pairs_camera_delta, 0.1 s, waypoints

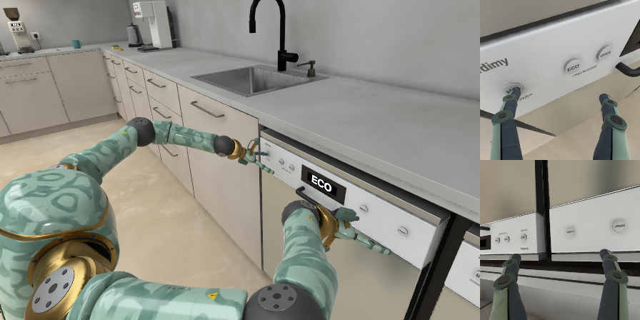R 263 149 568, 90 25 37, -23 -45 86, 83, tips 0 -50 96, 0 49 97. L 97 9 955, 87 31 39, 13 61 -78, 83, tips 0 50 96, 0 -49 97. Camera 1225, -5 -88 -47

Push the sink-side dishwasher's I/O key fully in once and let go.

R: position x=-1 y=-1 z=+0 rotation rx=-0.4 ry=-0.1 rz=+0.3 | L: position x=+3 y=-2 z=+1 rotation rx=-0.1 ry=-0.4 rz=+0.3 index index_x=+0 index_y=-1 index_z=+0
